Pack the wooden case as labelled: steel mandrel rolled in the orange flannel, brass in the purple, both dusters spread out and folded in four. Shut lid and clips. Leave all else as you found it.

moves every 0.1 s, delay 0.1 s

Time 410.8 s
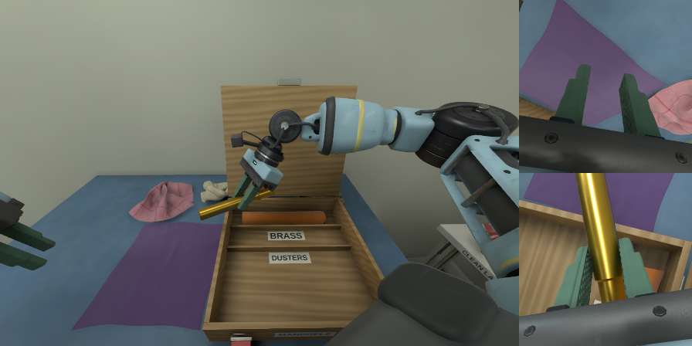C535 R482584329448581473454500589027e585536323 L394583296523597512454500589030e370530213 E472535

R497498500
hold
hold
hold
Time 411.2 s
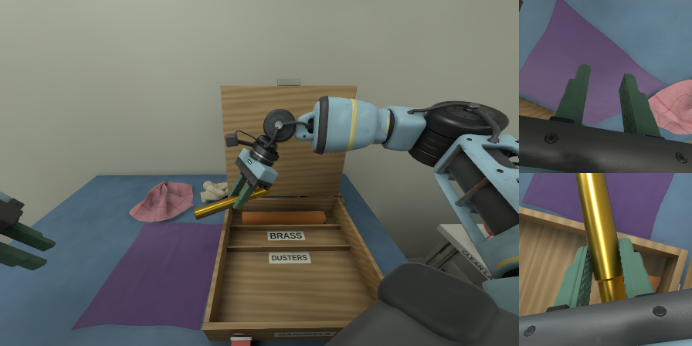C535 R480583329448581472453500588027e582536324 L394583296523596512454500589030e370530213 E472535

B500502498
B499507493
B498512488
B497516483
B497520479
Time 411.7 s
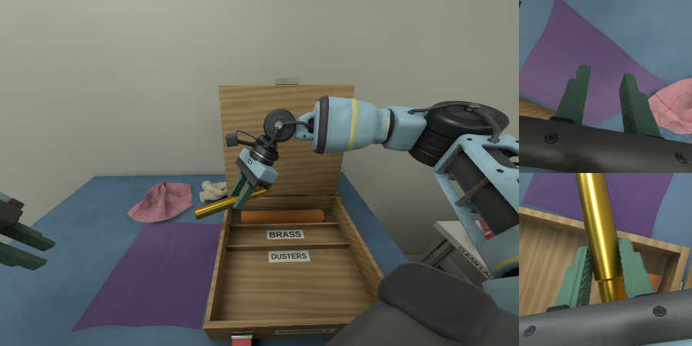C535 R480583329448581472453500588027e582536324 L394583296523597512454500589030e370530212 E472535

B497524475
B496527471
B495530468
B495533465
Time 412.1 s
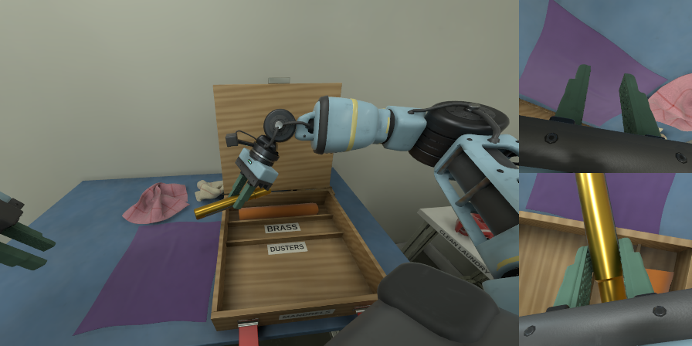C535 R480583329448581472453500588027e582536324 L394583296523597512454500589030e370530213 E472535

B495535463
B495536462
B495537461
B495538460
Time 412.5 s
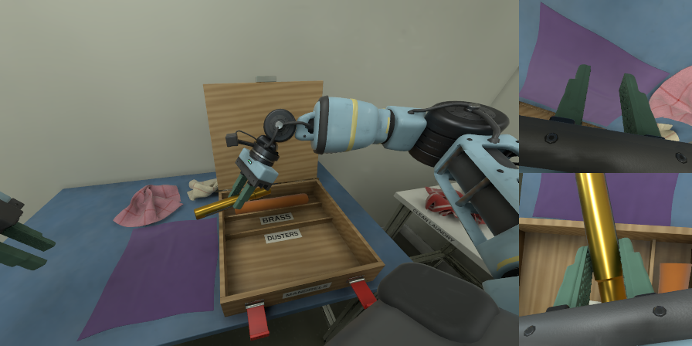C535 R480583329448581472453500588027e582536322 L394583296523597512454500589030e369530214 E472535

B495538460
B495537461
B495535462
B496533464
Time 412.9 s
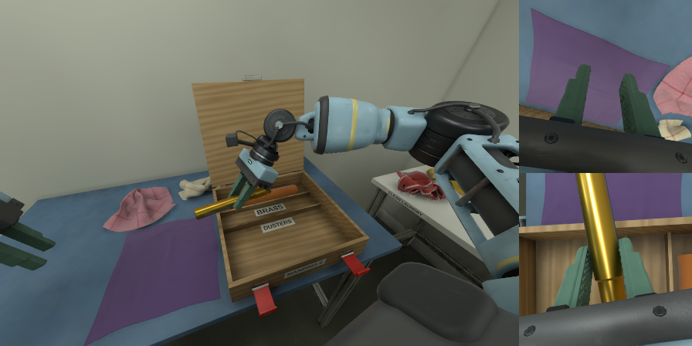C535 R480583329448581472453500588027e582536324 L394583296523596512454500589030e370530213 E472535

B496531467
B496528471
B496524474
B497521478
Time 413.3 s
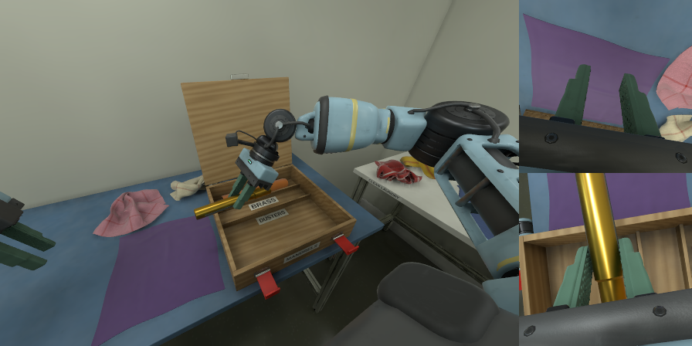C535 R480583329448581472453500588027e582536324 L394583296523596512454500589030e371530213 E472535

B497517482
B498512487
B499508492
hold
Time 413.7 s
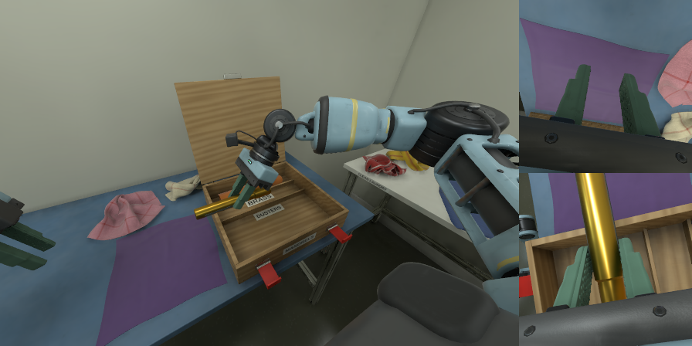C535 R480583329448581472453500588027e582536324 L394584296523596512454500589030e371530213 E472535

hold
hold
hold
hold
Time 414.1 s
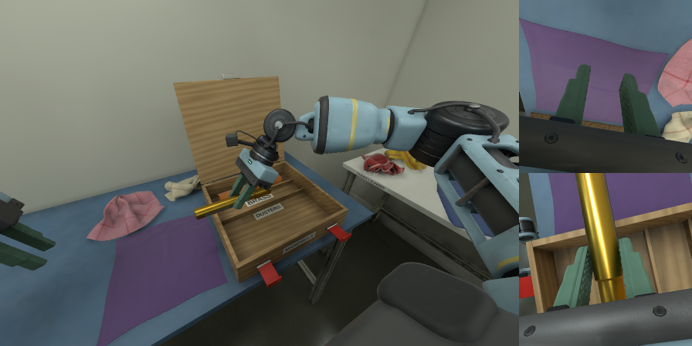C535 R480583329448581472453500588027e582536324 L394583296523597512454500589030e370530213 E472535

hold
E507502
E530507
E562513
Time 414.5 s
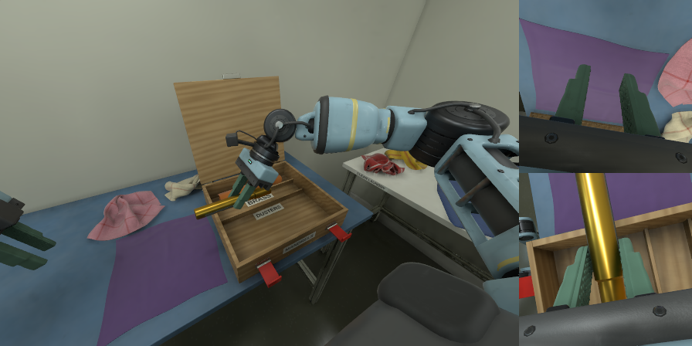C535 R480583329448581473454500589027e582535324 L394583296523596512455500589030e370530213 E472535

E591519
E605522
E599521
E571515
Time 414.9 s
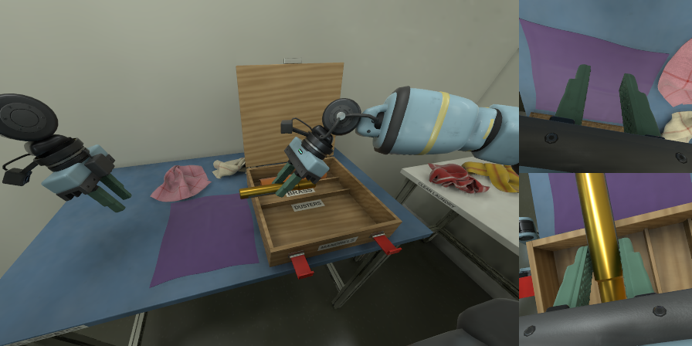C539 R513582329442581491484500599027e608534292 L421582325526596504485500599030e372529254 E491539

hold
hold
hold
hold
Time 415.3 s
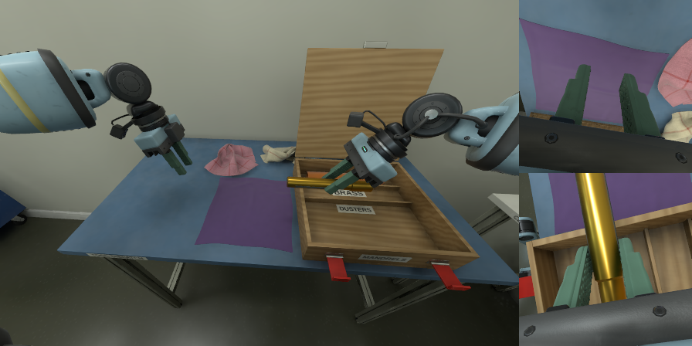C542 R537581322441581505508500600027e620533263 L446581340526596498510500600030e382528284 E505542

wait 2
R499498500 L500500500
R490499503 L501501502
R479499508 L502501505
R466499513 L503502508500500501500
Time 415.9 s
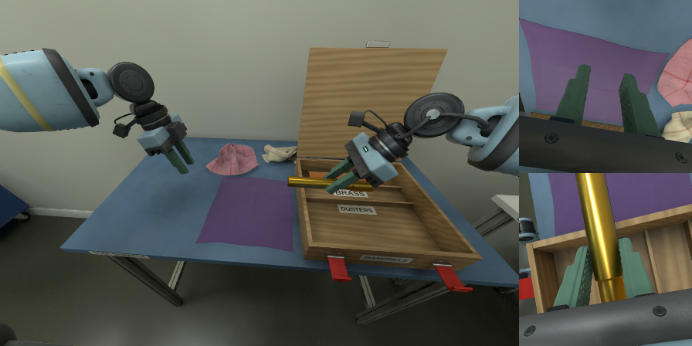C542 R535581323441581505509500600027e619533264 L447581341526597498510500599030e382528285 E505542

R457499516 L504504510
R452500517e463493529 L506505512500500501500
R451500518 L506505513
R454500517 L506504512500500501500
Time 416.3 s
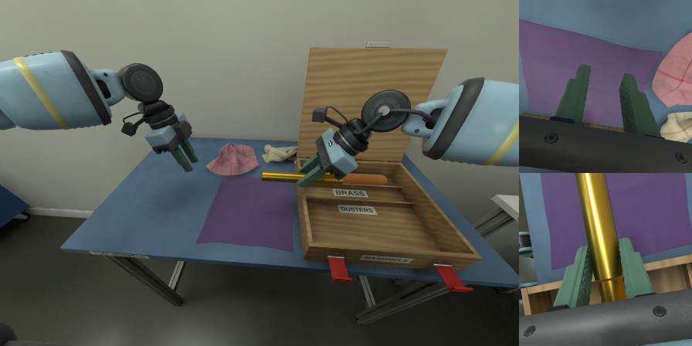C542 R518581329442581504509501600027e606531275 L449582345525597497510500599030e386528287 E505542

R459502516 L506505512
R466502515 L507506512501499501500
R472502514501501500500 L508506512501499502500
R480505512 L507506511
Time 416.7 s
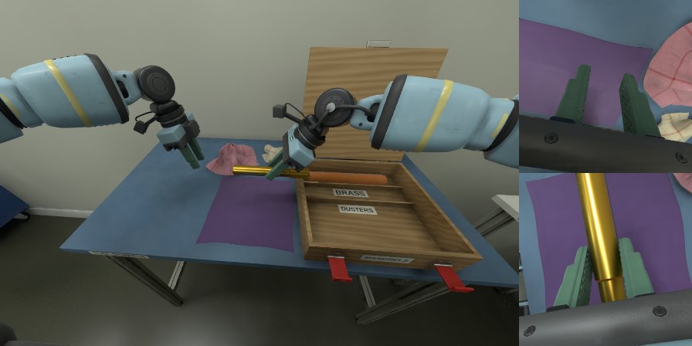C542 R499583337442581505509501600027e587532286 L452585351523597498509500600030e393530292 E505542

R486509511 L508506511e515500508
R490518511 L508507511500500501500
R491527511 L509507511
R492534510 L509509511
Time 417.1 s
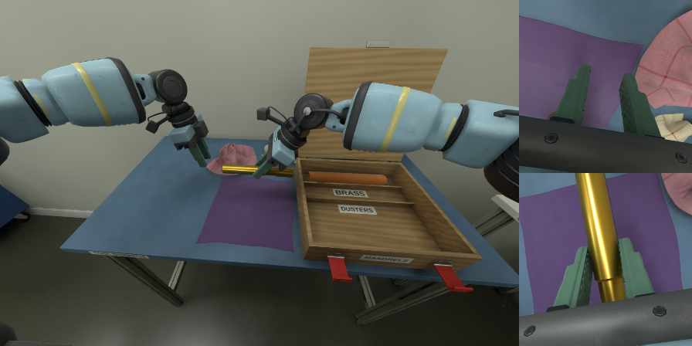C542 R493588342442581505510500600027e582535288 L455587356522598498509500600030e398530295 E505542

R493536509e487520506 L509509510
R496535506e489519505 L508508509
R497530504e491518504 L508506507501500501500
R499523502501500500500e496515502 L506504505
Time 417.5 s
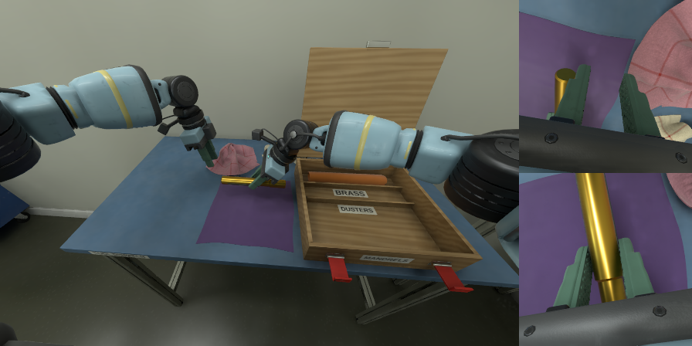C542 R490606346442581505510501600027e576547291 L460592361521598498509500600030e406533298 E505542

R500516500e499511501 L504503503
R500511500e498506501 L502503502
R500510500 L503502502
R500507500 L502502502
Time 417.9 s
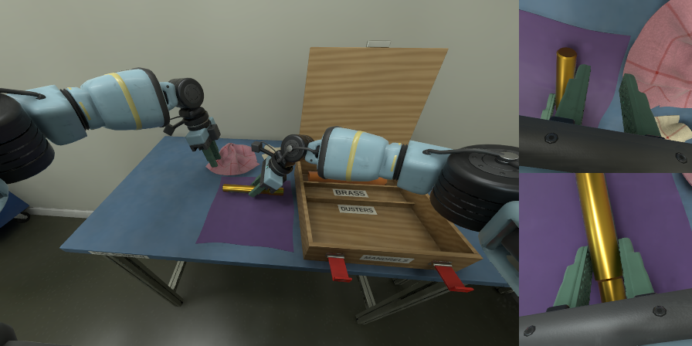C542 R489612346442581506510500600027e575550291 L461593362521598498509500600030e407534299 E505542

R501505499 L502502501
R501501500
hold
hold
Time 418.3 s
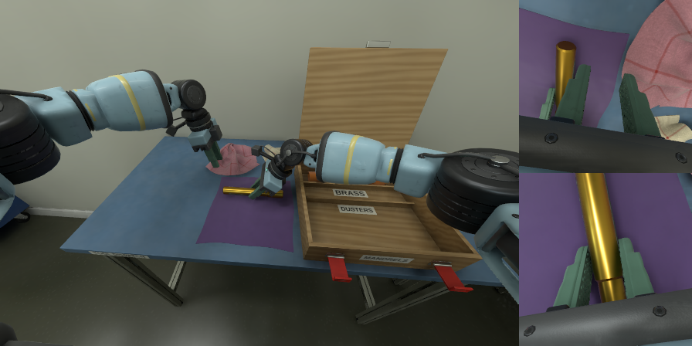C542 R489615346442581506510500600027e574551292 L462594363521598498509500600030e408535300 E505542

hold
R500501499500500500510
R500500499500500500506
hold
hold
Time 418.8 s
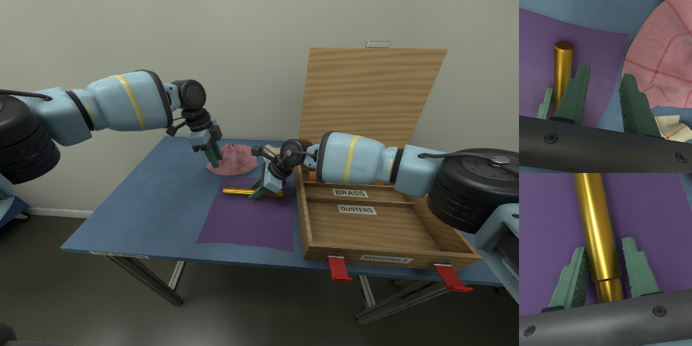C542 R489615346442581506510500600033e575551292 L462594363521598498509500600030e408535300 E505542

R500500500500500500507
hold
hold
hold
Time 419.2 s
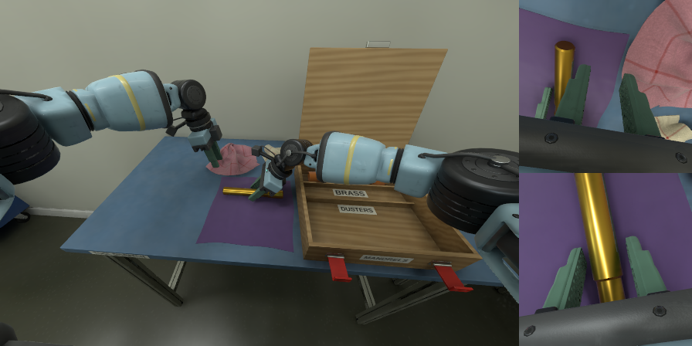C542 R489615346442581506510500600040e575551292 L462594363521598498509500600030e408535300 E505542

hold
hold
hold
R500500500500500500503
R500500500500500500503
R500500500500500500503
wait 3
R501496500
R502491500
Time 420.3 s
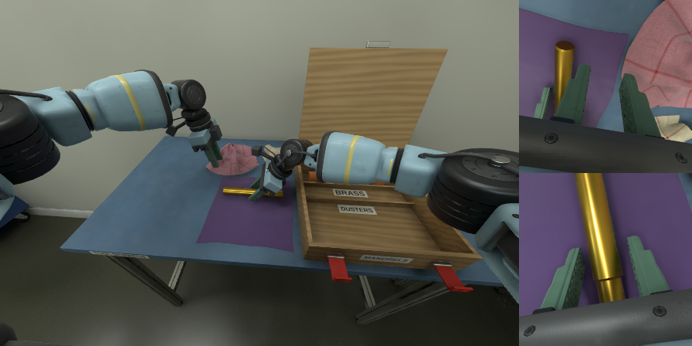C542 R489615346442581506510500600043e575551292 L462594363521598498509500600030e408535300 E505542

R504485500
R505482500
R507483500
R509487500499500499497
